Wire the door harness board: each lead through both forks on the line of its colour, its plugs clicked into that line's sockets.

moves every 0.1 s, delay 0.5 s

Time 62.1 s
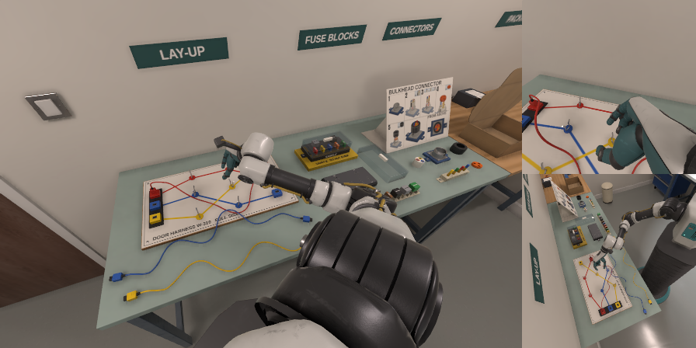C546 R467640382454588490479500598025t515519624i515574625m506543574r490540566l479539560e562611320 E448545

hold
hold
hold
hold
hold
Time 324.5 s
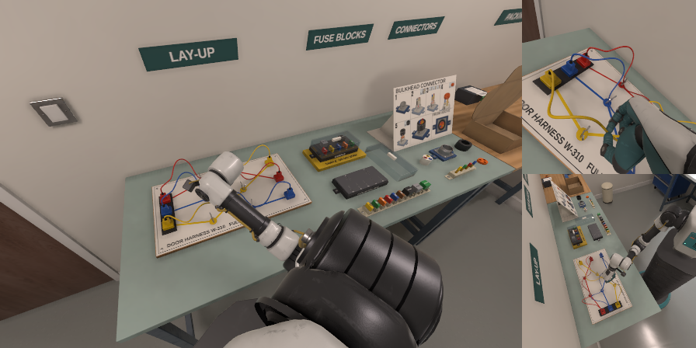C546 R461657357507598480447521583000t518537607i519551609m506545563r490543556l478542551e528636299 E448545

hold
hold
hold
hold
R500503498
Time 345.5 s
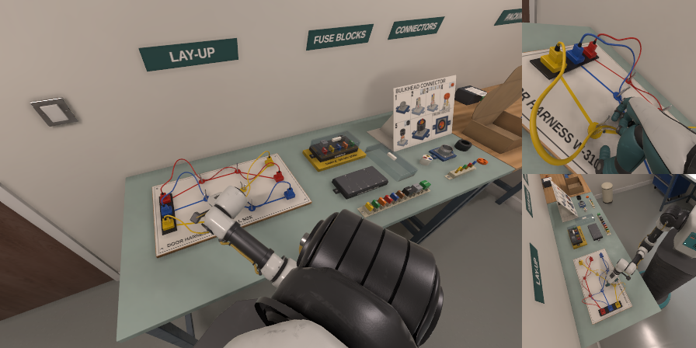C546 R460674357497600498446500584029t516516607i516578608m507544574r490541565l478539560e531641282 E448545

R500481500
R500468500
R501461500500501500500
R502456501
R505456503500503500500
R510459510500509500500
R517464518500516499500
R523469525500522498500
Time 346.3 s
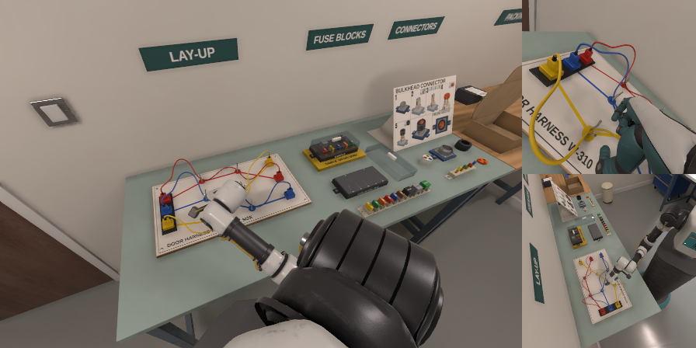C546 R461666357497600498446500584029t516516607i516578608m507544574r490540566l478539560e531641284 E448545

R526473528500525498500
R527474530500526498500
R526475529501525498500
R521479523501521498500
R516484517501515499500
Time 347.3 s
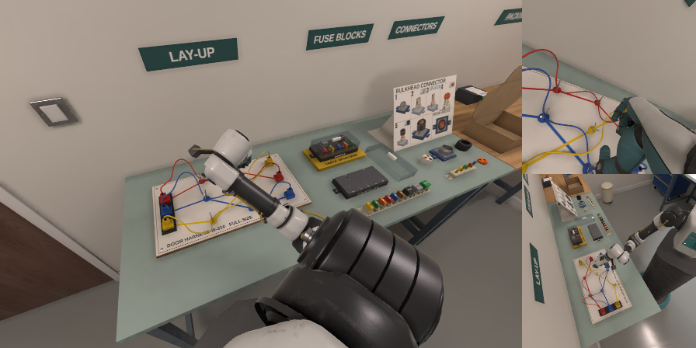C546 R478635376499600500500500600029t516516607i516578608m507544574r490540566l478539560e534630310 E448545

R500500501498496498500t501505500i501494500
R500501504496490496500t501506500i500498499
R500502507493483493500t500503499i500497499m500500499r500500499l501500499
R500503509491479491500t500503500i500495500m499500500r500501500l501500500
R500504510490476491500i500495501
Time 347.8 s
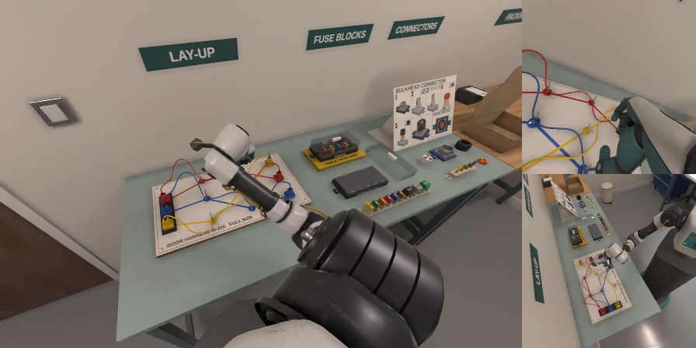C546 R480634378500600500504500600029t516516607i516578608m507544574r490540566l478539560e534628312 E448545

R500504510490476492500i500495500m500500501r500500501
R500504510490475493500t501503500i501496500
R500504510490474495500t501503500
R501504510490474496500t500503500
R501504510491474498500t500500499i500498499
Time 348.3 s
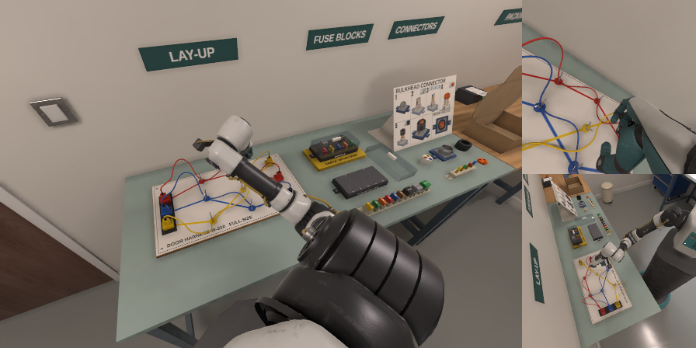C546 R481635381512599491481511598020t516522606i517571607m506544574r490540566l479539559e536624317 E448545

R502504510492474500500t500502498i500496498m500500498r500500498l500501499
R502504510492473502500t500500499i500499500m500500499r500500499l500501500
R503504510493473504500t500503500i500498500m500500499r500500499l500500499
R503504511494473506500t500500501i499502501m500500501r500500501l500500501
R504505511496474508500t500500501
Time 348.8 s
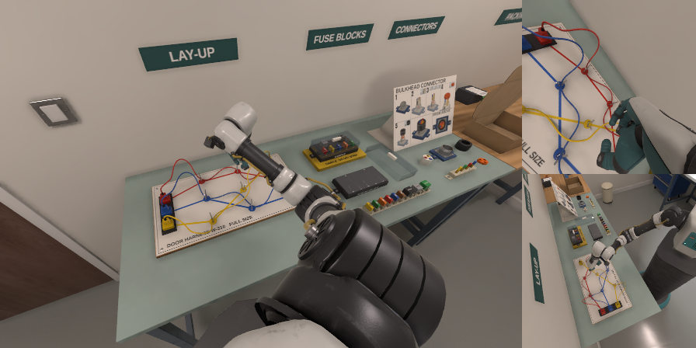C546 R482638386528594482444531577014t517526607i518566608m506544574r490540566l479539560e536617325 E448545

R504505511497475510500
R505505511498475512500i500501500
R506504511500476514500
R506504511503478516500
R506508511504479518500
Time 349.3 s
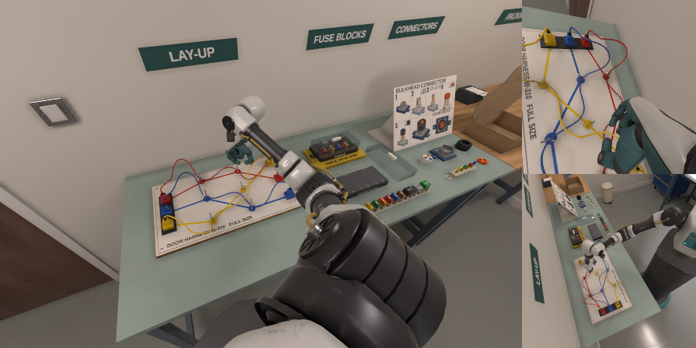C546 R483641392531594484414535538012t517528606i518565607m506543573r490540566l479539559e536611331 E448545

R505521508504484515500
R504532506503489511500
R501533501502494506500
R500525500
R500513498
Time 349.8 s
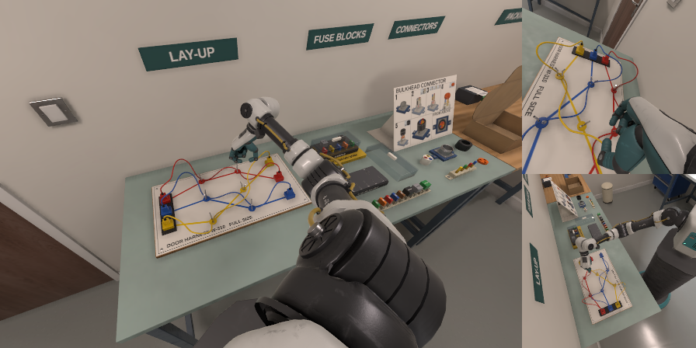C546 R485645398513599494401513500013t517527606i517566608m506544574r490540566l479539560e539604334 E448545

R500504498
hold
hold
hold
hold
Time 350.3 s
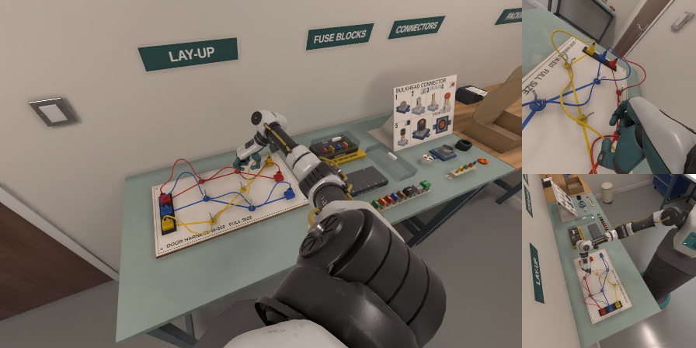C546 R486659401500600498401500486013t517527606i517566608m506544574r490540566l479539560e538605334 E448545

hold
R501497498
hold
hold
R500498498
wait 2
R499500497497502500500t500501500
R498502496493505499500
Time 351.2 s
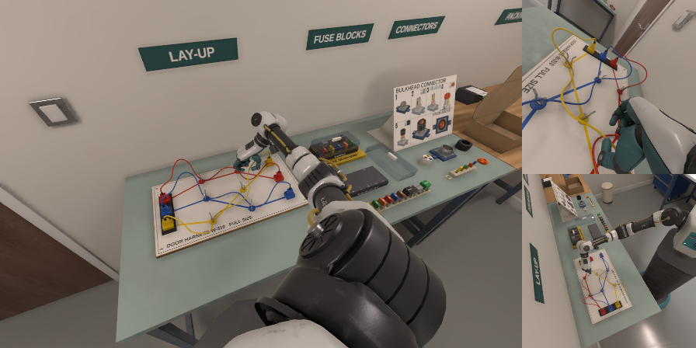C546 R486659401500600498401500486013t517527606i517566608m506544574r490540566l479539560e538606334 E448545

R497507495490507499500
R496511494489508499500
R497514494492506499500
R498514495
R500510496
R501506496
hold
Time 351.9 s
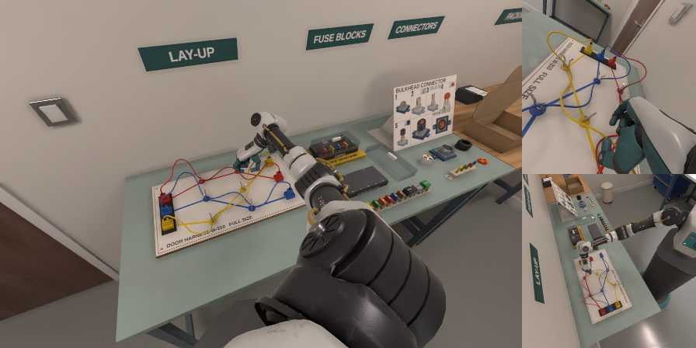C546 R485661400501600490400500491012t517528606i517567608m506544574r490540566l479539560e534606334 E448545

hold
R500498498
hold
hold
Rt500504500i500495500
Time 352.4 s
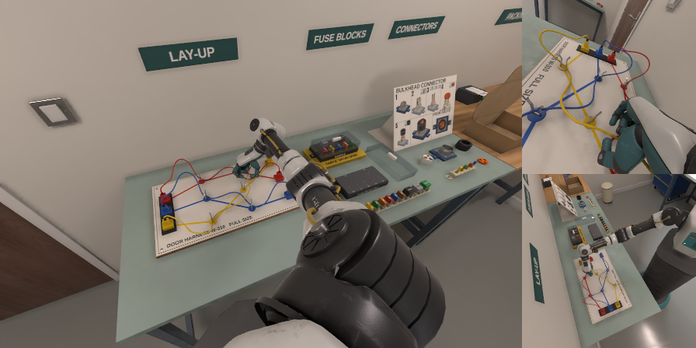C546 R485667398501599483400500497012t517528606i517566608m506544574r490540566l479539560e530607334 E448545

hold
Ri501495500
Rt501502500i501495500
Rt500502500i500495500
Rt500502500i500495500
Rt500503500i501495500
Rt500503500i501495500
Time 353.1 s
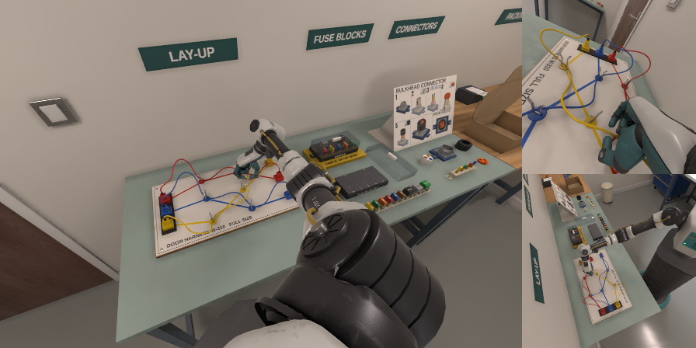C546 R485668398501599483400500497007t517531607i518562608m506544574r490540566l479539560e530607334 E448545

Rt500503500i501495500
Rt500503499i500495499
Rt500504500i500495499
Rt500505499i501495498
Rt500502499i500498499
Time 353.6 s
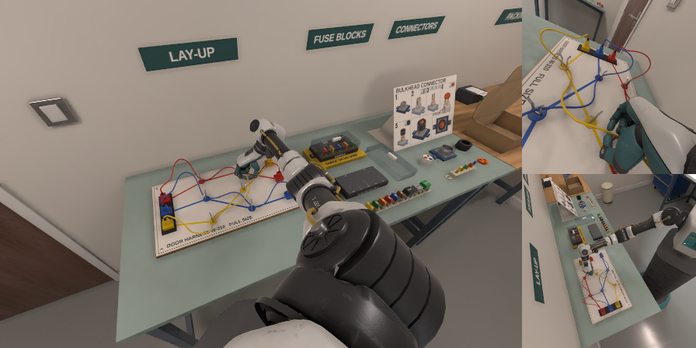C546 R485668398501599483400500497000t517535607i519555608m506544574r490540566l479539560e530607334 E448545

Rt500505497i501495497m500500499r500500499l500500499
Rt501508495i502492495m500500497r500500497l500500497
Rt501509495i502491494l501500497
Rm500500497r500500497
Ri498493495m500500497r500500497l501501498
Rm500500497r500500497l500500498
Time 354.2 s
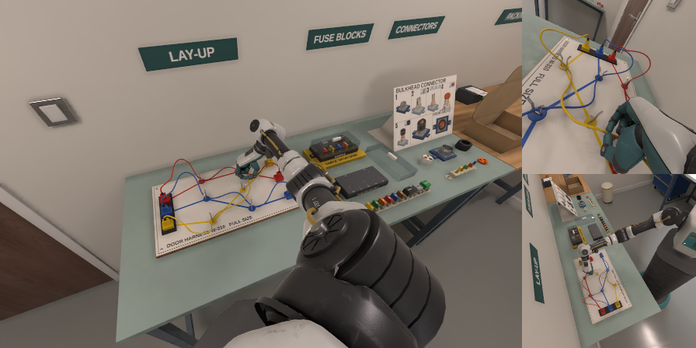C546 R485668398501599483400500497000t518537608i519552609m506543574r490540566l479539560e530607334 E448545

Rm500500497r500500497l500500498
Rm500500497r500500497l500500498
R500497498500501500500m500500497l500501498
R501493499499505501500m500500497r500501498l500501498
R501487499499509501500r500501498l500501498
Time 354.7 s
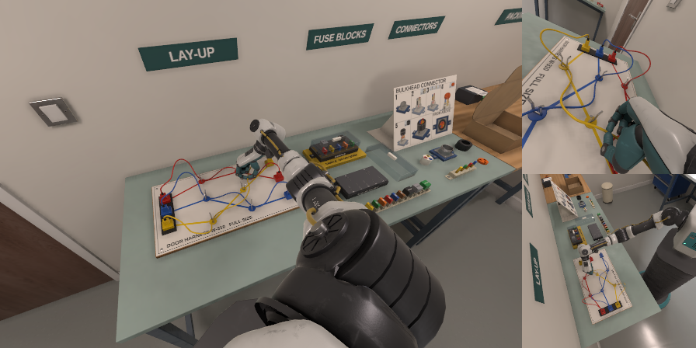C546 R485668398501599483400500497000t518537607i519551608m506544569r490540562l479540556e530607334 E448545

R502480499499515501500m500501498
R502478497498520501500r499501499l500501499
R501484494497523501500m500501499
R499492491496523501500r499501499
R498497490496524501500r500502499
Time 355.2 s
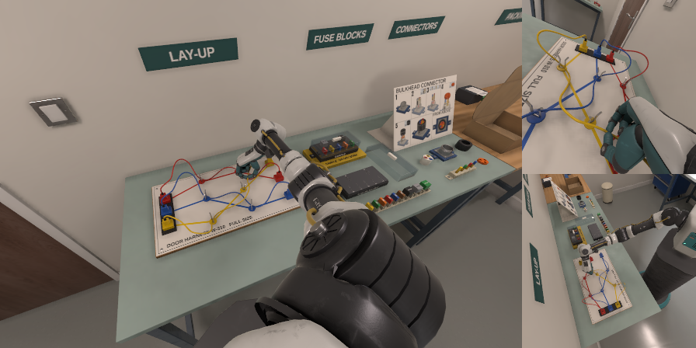C546 R485666398499598482400500501000t518537607i519551608m507544564r490541558l479541553e531607334 E448545

R498499490497523501500
R498499491498519501500
R498499493498514501500
R499498496499508501500
R499499498
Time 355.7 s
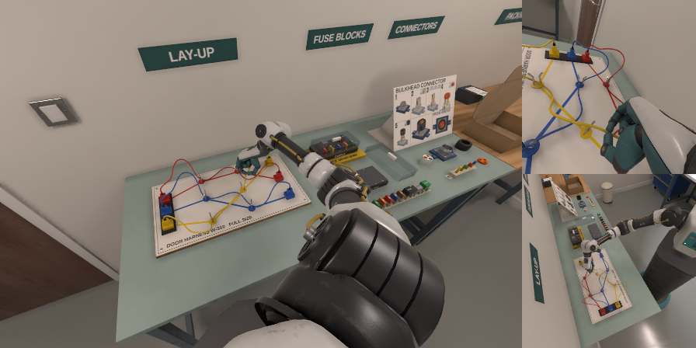C546 R485660396492597479406499535000t518537607i519551608m506545563r490542556l478542551e548606330 E448545

hold
hold
hold
hold
R499499499501496502500
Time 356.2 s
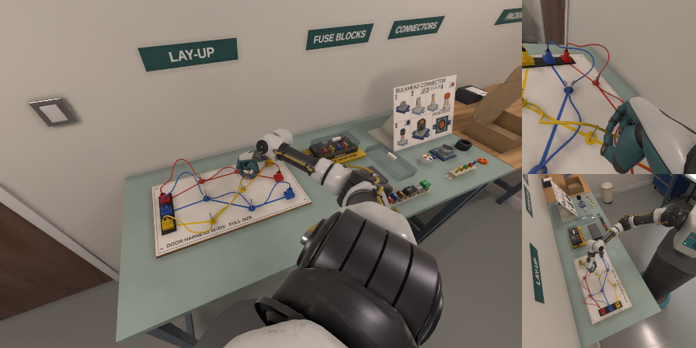C546 R484660393485597479418500558000t518537607i519551608m506545563r490543556l478542551e559604326 E448545

R499499500502492505500
R498500501504487508500
R498501501505484510500
R498502500505482511500
R497501500505482511500
R497500500504485509500
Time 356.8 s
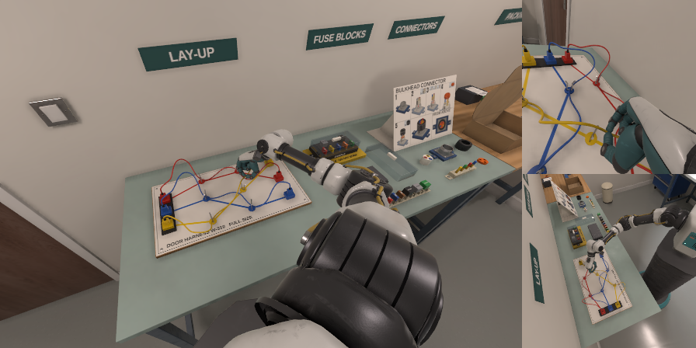C546 R484660393484596479416498555000t518537607i519551608m506545563r490543556l478542551e559604326 E448545

R497500499503489507500
R499499499502494504500
hold
R500498499
hold
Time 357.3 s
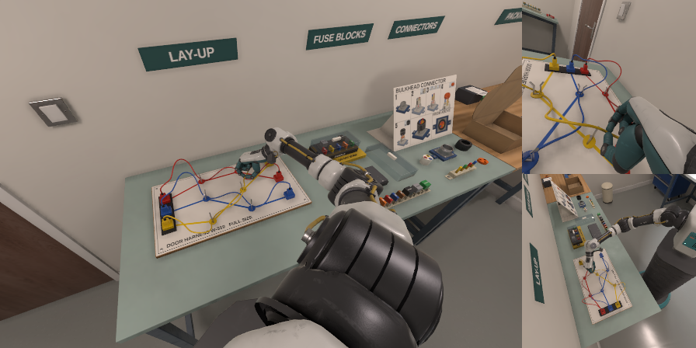C546 R482662394473594481407479529000t518537607i519551608m506545563r490543556l478542551e554605328 E448545

hold
hold
R500502498
R500507498
R499513498
R498517499
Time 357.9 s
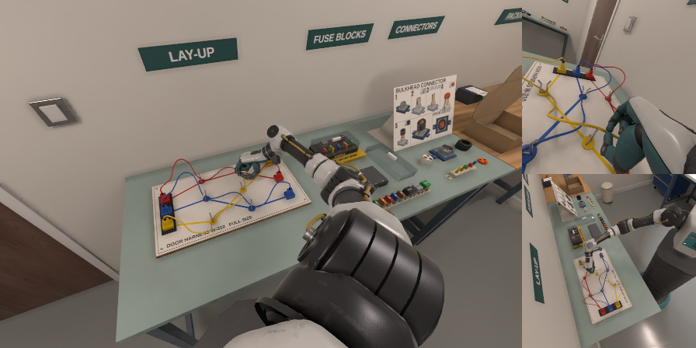C546 R482662394470593480406474521000t518537607i519551608m506545563r490543556l478542551e550606330 E448545

R499518499
R500517499
R501513500
R500509499
hold
hold
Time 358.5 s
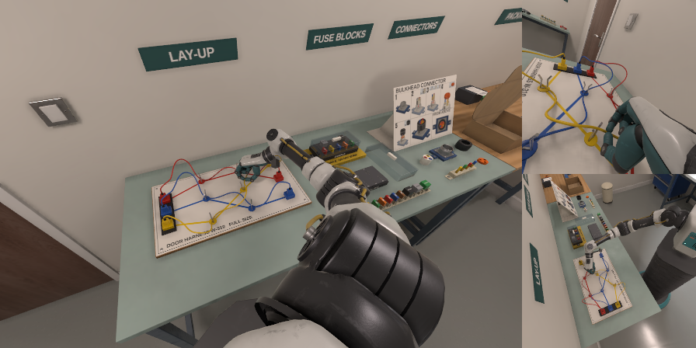C546 R482667394469593480406474522000t518537607i519551608m506545563r490543556l478542551e547608329 E448545

R500498499
hold
R500498498500499500500
hold
hold
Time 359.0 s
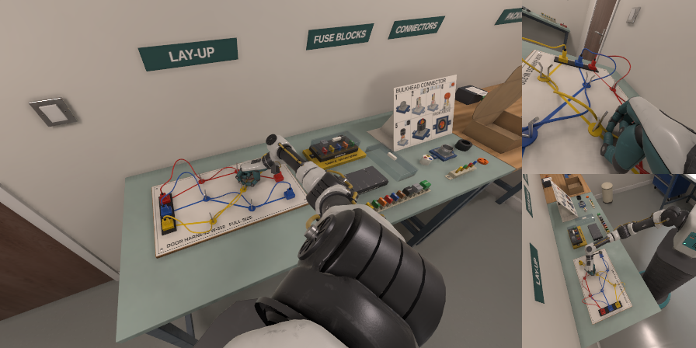C546 R482674395470593480406474522000t518537607i519551608m506545563r490543556l478542551e542610329 E448545

hold
Rt501506497i501495496m500500501r500500501
Rt500496500i499507499m500499505r500499502l500499501
Rt499486501i497519500m500499509r500499505l501499504
Rt499483500i497522500m500499509r500498505l501498505
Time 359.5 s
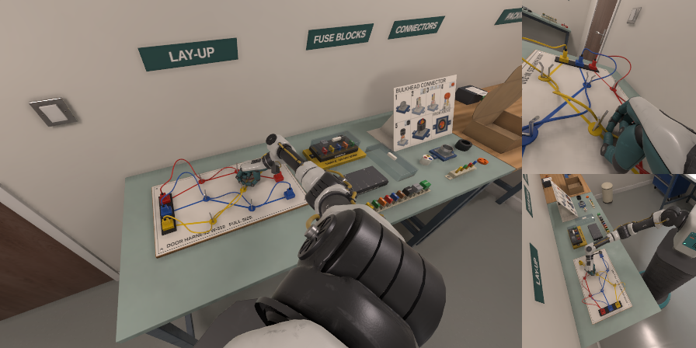C546 R482674395470593480406474521000t518537607i519551608m506545563r490543556l478542551e542610329 E448545

Rt498485500i498517500m500500505r500499504
Rt498488500i499507500m500500503
Rt499491500i500502500r500500502l500500502
Rt499493500r500500502
Rr500500502l500500502
R501501498t499495499r500500502
hold
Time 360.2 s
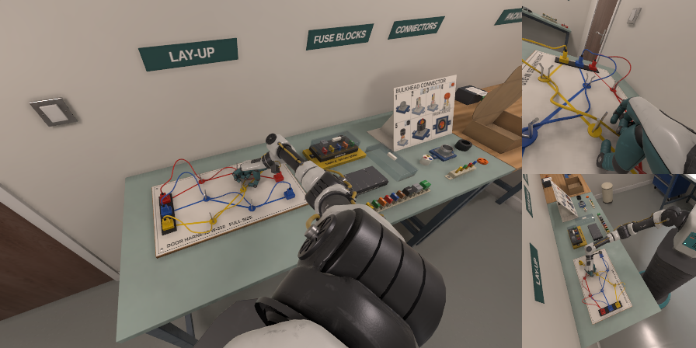C546 R482673395470593480406474521020t517523606i516573608m507544573r490541562l479540556e542610330 E448545

Rt499496499r500499501l500499501
Rr500499501
R501501498
R501497498t500497499
R501492498
R501482499
R501471499t500502499
R502463498
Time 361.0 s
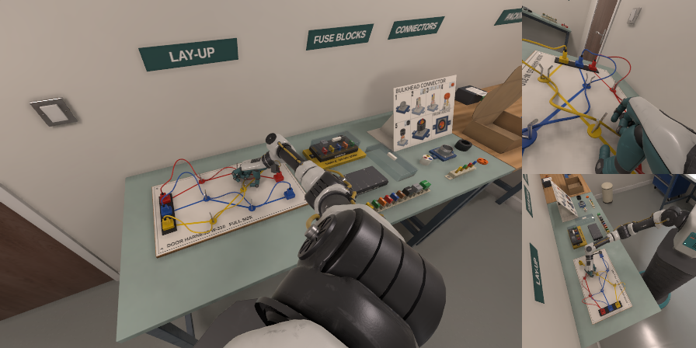C546 R482673395470593480406474521027t516517607i516575608m507544574r490540566l478539560e542610330 E448545

R502458497t500502500
R502457497t500501500
R502458497
R501465498
R501474498
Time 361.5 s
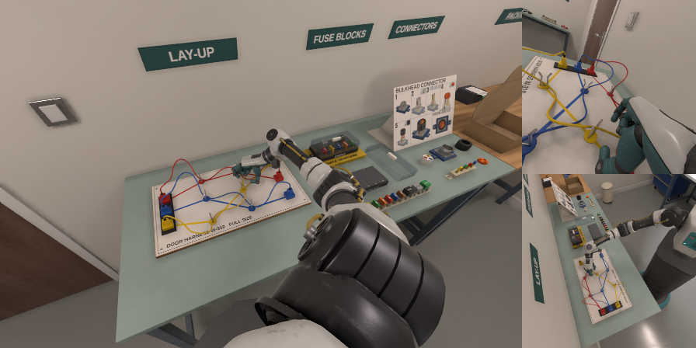C546 R482666395470593480406474521027t516517607i516575608m507544574r490540566l478539560e546608329 E448545

R500485498
hold
R499498498
hold
R500498499
